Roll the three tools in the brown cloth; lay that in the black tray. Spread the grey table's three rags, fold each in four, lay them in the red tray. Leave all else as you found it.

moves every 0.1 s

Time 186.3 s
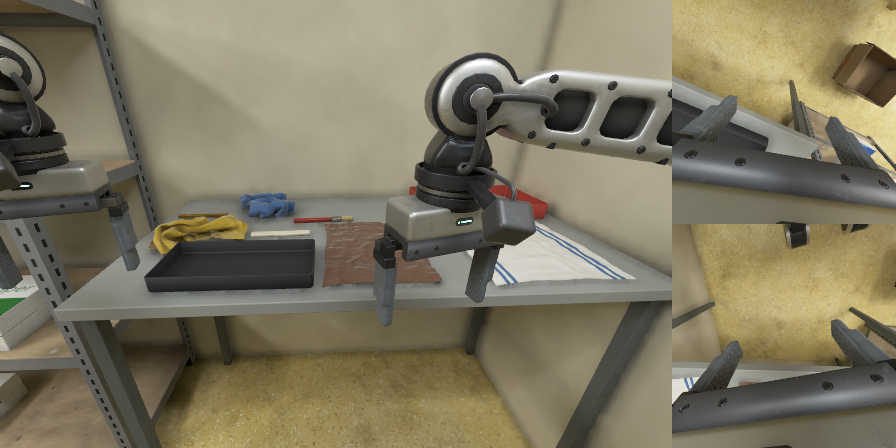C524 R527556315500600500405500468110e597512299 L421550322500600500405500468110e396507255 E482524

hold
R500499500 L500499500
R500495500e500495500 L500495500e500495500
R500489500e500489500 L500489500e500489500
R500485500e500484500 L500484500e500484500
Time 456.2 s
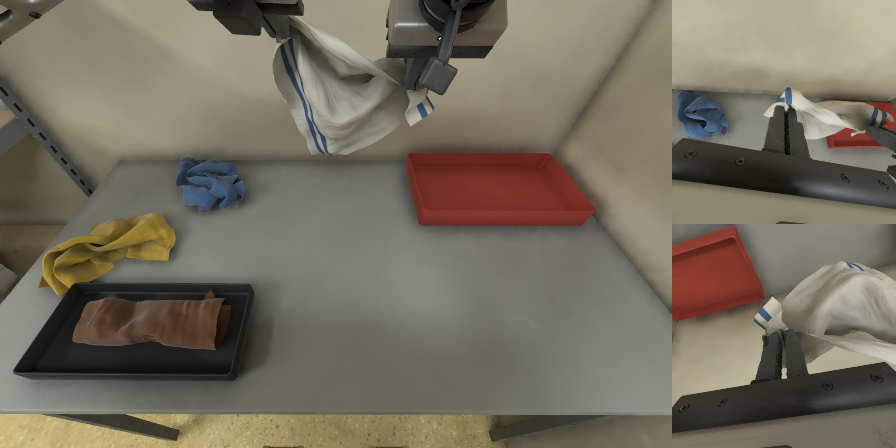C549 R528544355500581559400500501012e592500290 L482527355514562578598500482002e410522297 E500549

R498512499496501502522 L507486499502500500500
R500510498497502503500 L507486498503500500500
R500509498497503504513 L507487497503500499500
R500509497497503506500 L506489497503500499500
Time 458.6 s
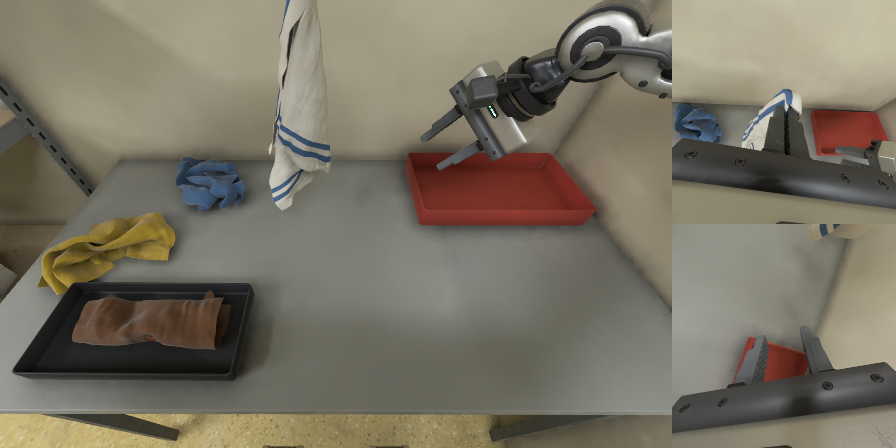C549 R538568347454582535451444566040e615523277 L488515352515555582598500482002e415515299 E500549

R499506499493509512500
R499506498492509512500
R498506498492509513500
R498506499492509513500
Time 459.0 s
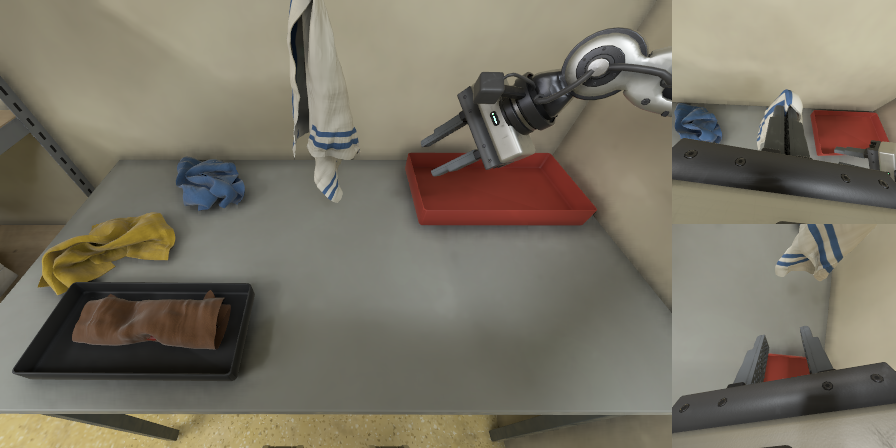C549 R538571346444576533471445578040e617526275 L488515352515555582598500482002e415515299 E500549

R498507499491508513500
R498506499491508513500
R498505499491508513500
R498505499490508513500
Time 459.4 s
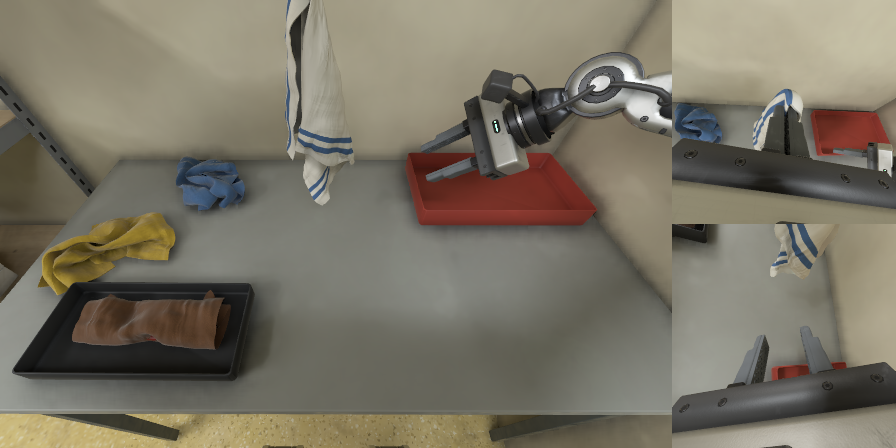C549 R537573346434569530491453588040e618530273 L488515352515555582598500482002e415515299 E500549

R497506499490507513500
R497506499490507513500
R497505499490507512500
R497504499490506512500e501505498
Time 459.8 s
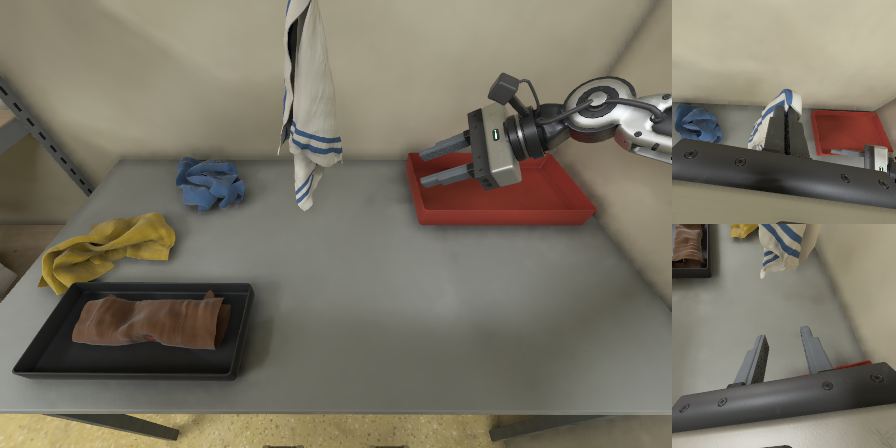C549 R536575346425560528508467594040e619534272 L488515352515555582598500482002e415515299 E500549

R497504499490505511500
R498505499491505510500
R498505499491505510500
R498504500491505510500
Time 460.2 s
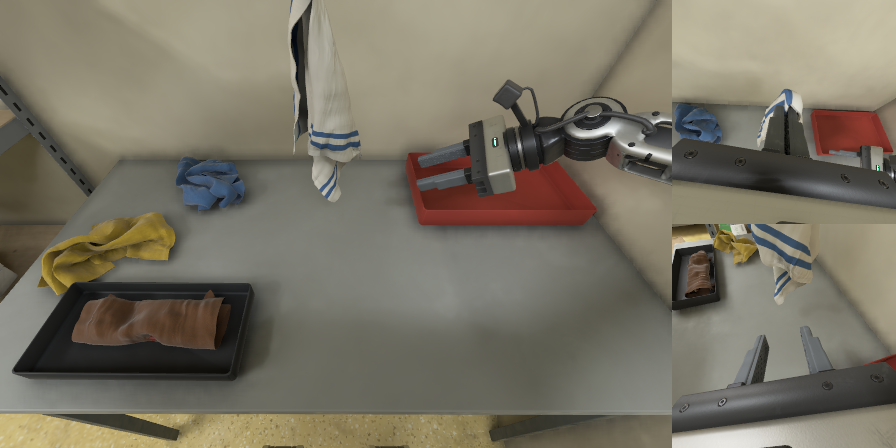C549 R535577345418551526519482596040e619536272 L488515352515555582598500482002e415515299 E500549

R498503500492504509500
R497503499493503508500
R498503499493502507500
R499503499494502506500
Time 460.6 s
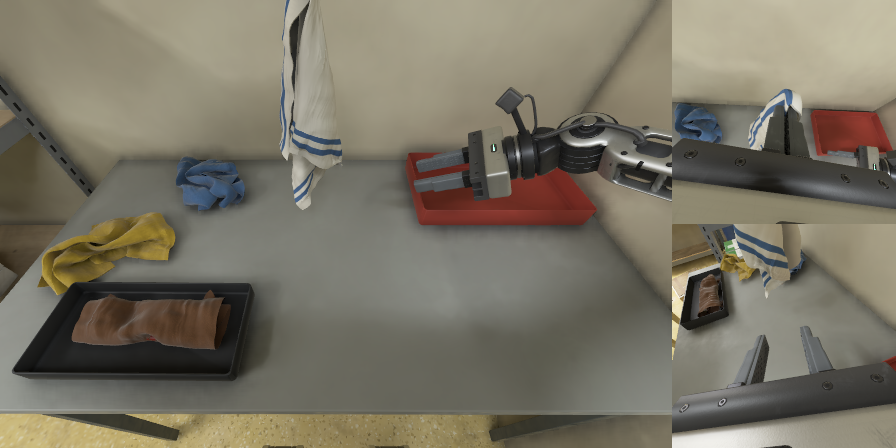C549 R534579345414545524525495597040e618540271 L488515352515555582598500482002e415515299 E500549

R499502500495502505500
R499501500497501503500
hold
hold
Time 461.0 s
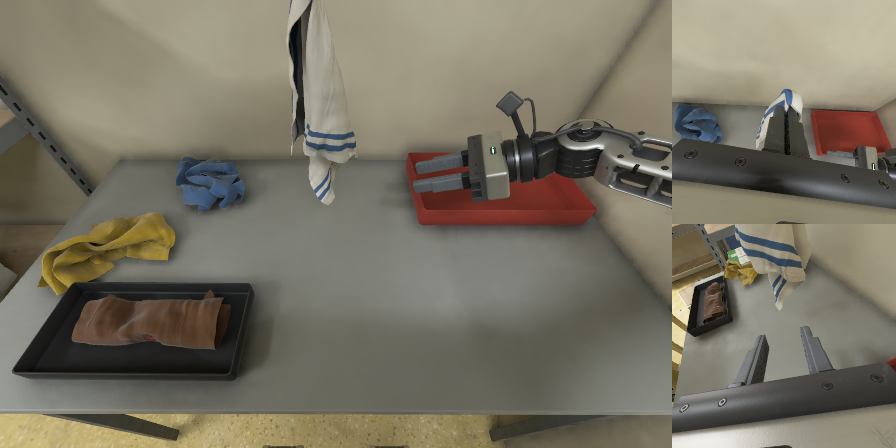C549 R534579345412542524526500597040e618541271 L488515352515555582598500482002e415515299 E500549

hold
hold
hold
hold
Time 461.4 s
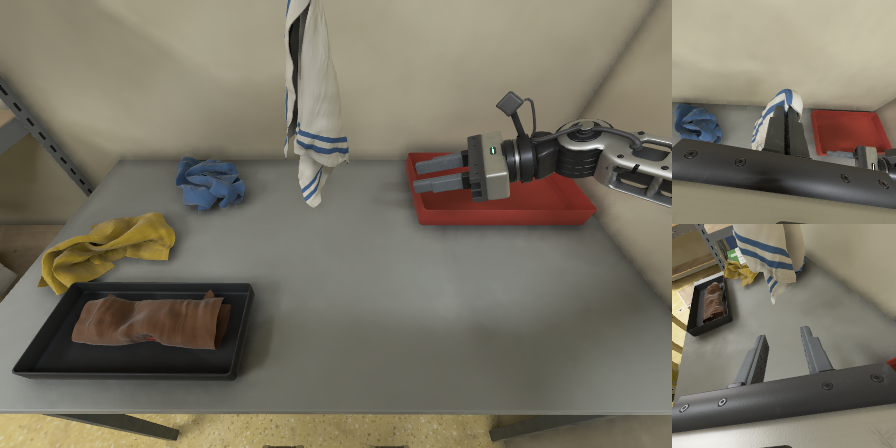C549 R534579345413542524526500597040e618541271 L488515352515555582598500482002e415515299 E500549

hold
hold
hold
hold
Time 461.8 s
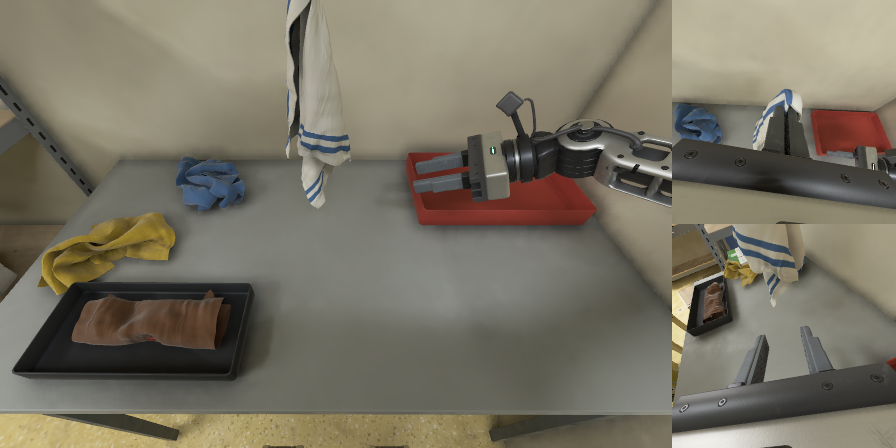C549 R534579345413542524526500597040e618541271 L488515352515555582598500482002e415515299 E500549

hold
hold
hold
hold
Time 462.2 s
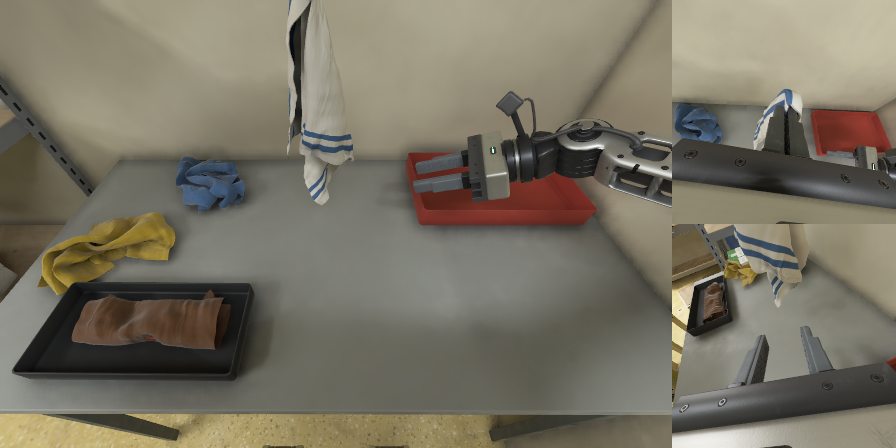C549 R534579345413542524526500597040e618541271 L488515352515555582598500482002e415515299 E500549

hold
hold
hold
hold
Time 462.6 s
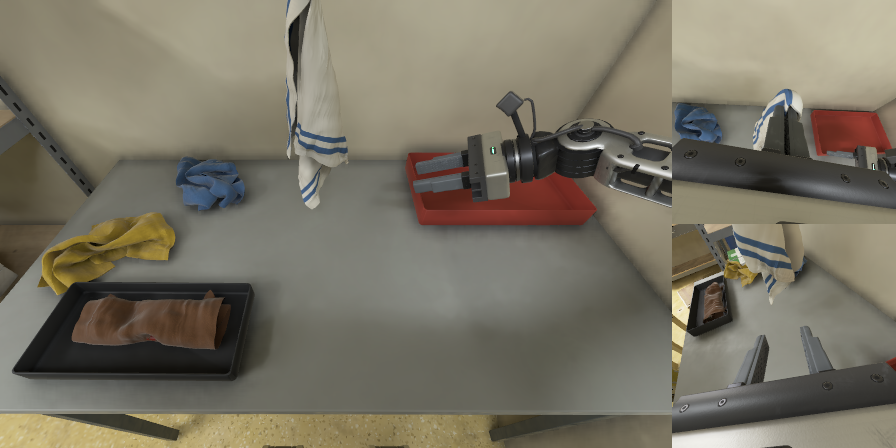C549 R534579345413542524526500597040e618541271 L488515352515555582598500482002e415515299 E500549

hold
hold
hold
hold
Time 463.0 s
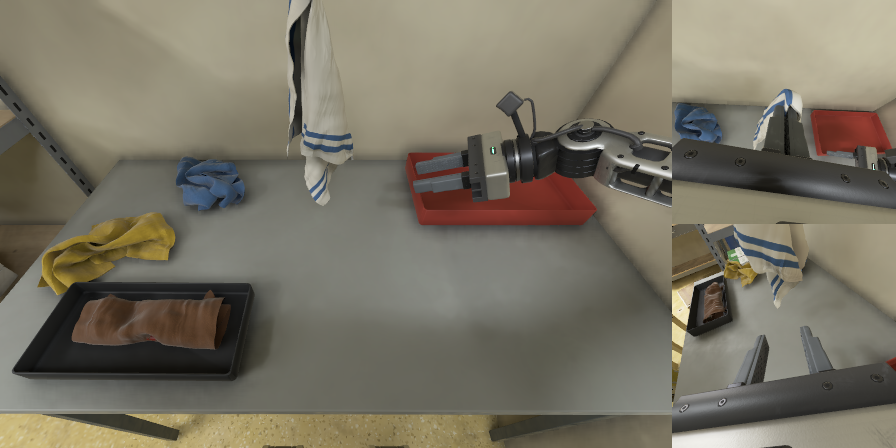C549 R534579345413542524526500597040e618541271 L488515352515555582598500482002e415515299 E500549

hold
hold
hold
hold
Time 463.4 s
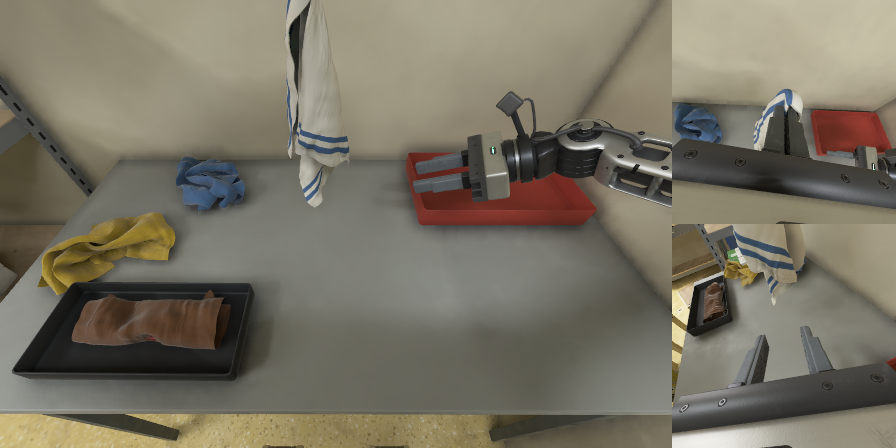C549 R534579345413542524526500597040e618541271 L488515352515555582598500482002e415515299 E500549

hold
hold
hold
hold
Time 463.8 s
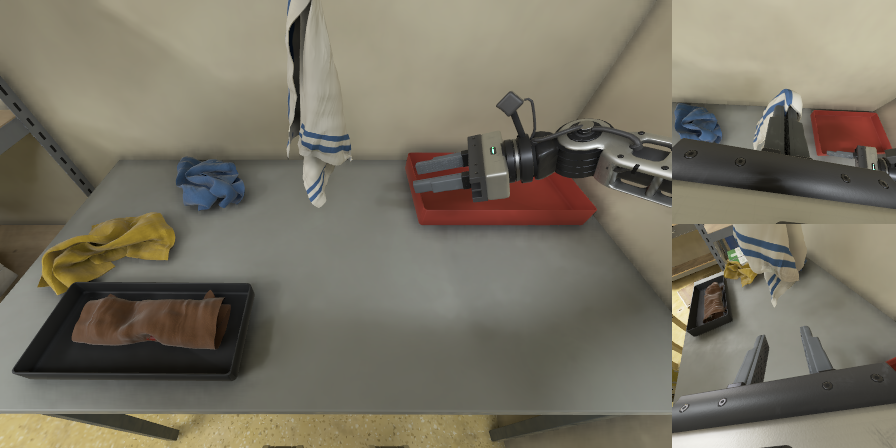C549 R534579345413542524526500597040e618541271 L488515352515555582598500482002e415515299 E500549

hold
hold
hold
hold
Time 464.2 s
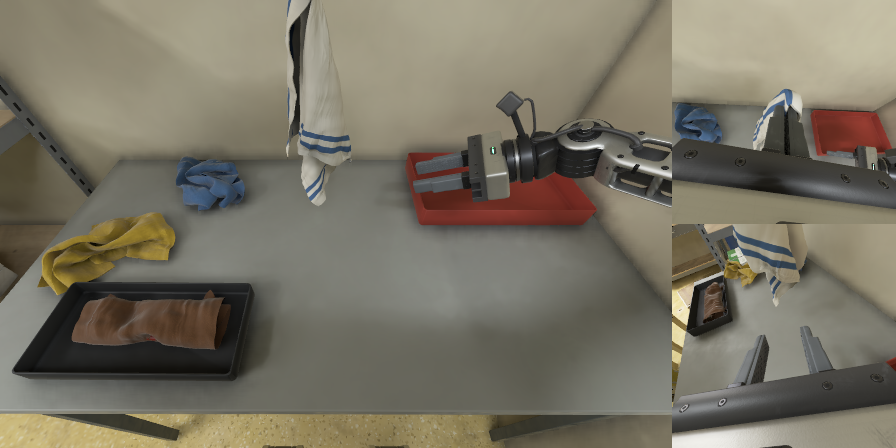C549 R534579345413542524526500597040e618541271 L488515352515555582598500482002e415515299 E500549

hold
hold
hold
hold
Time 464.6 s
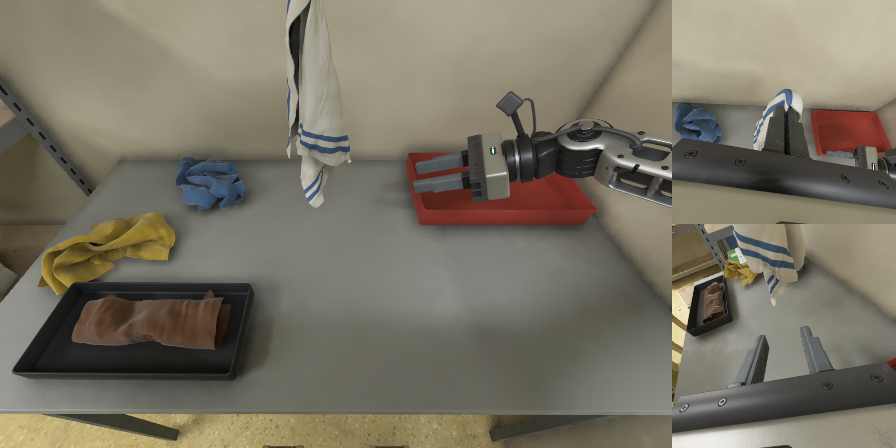C549 R534579345413542524526500597040e618541271 L488515352515555582598500482002e415515299 E500549

hold
hold
hold
hold
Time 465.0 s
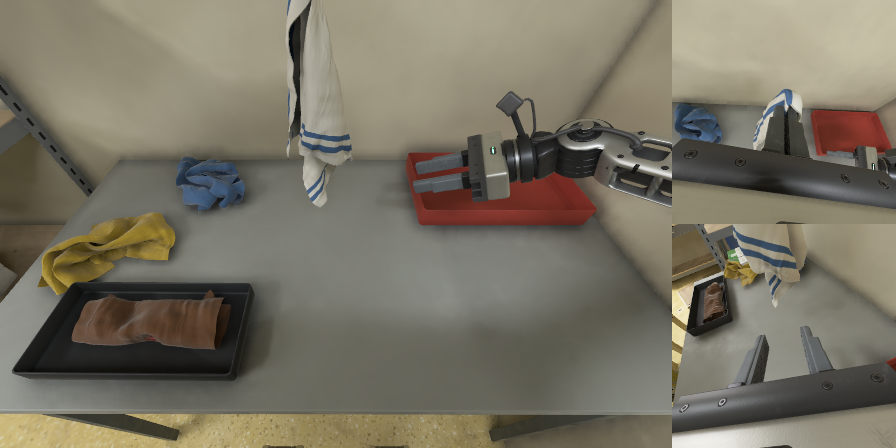C549 R534579345413542524526500597040e618541271 L488515352515555582598500482002e415515299 E500549

hold
hold
hold
hold
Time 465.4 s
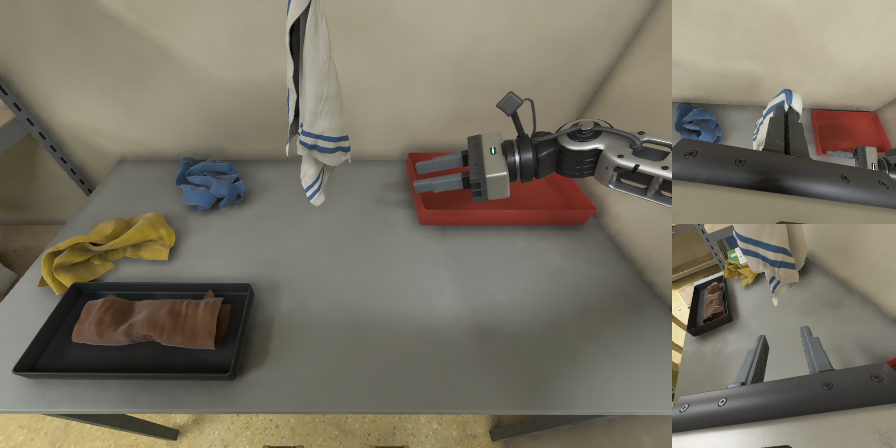C549 R534579345413542524526500597040e618541271 L488515352515555582598500482002e415515299 E500549

hold
hold
hold
hold
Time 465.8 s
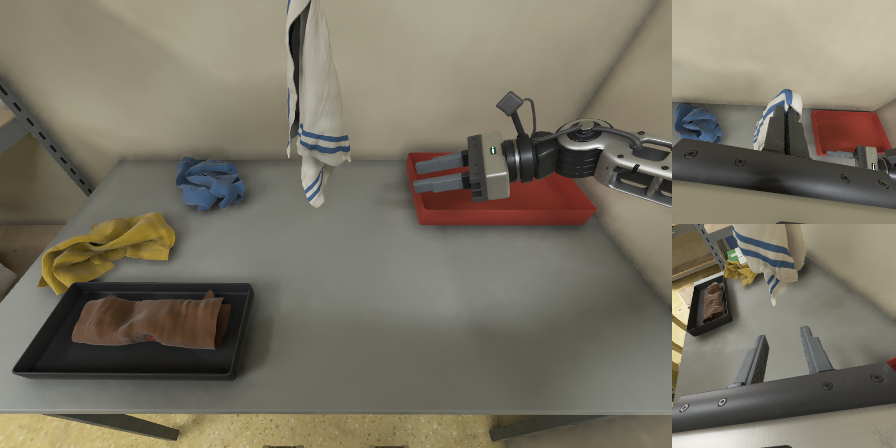C549 R534579345413542524526500597040e618541271 L488515352515555582598500482002e415515299 E500549

hold
hold
hold
hold
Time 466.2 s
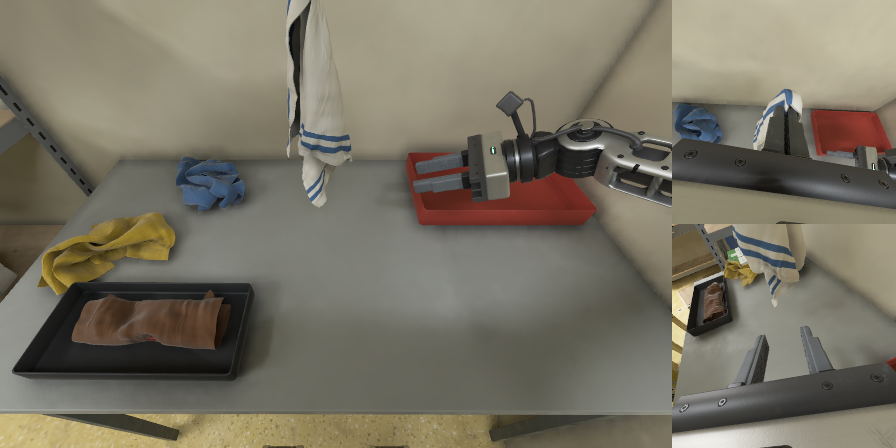C549 R534579345413542524526500597040e618541271 L488515352515555582598500482002e415515299 E500549

hold
hold
hold
hold
hold
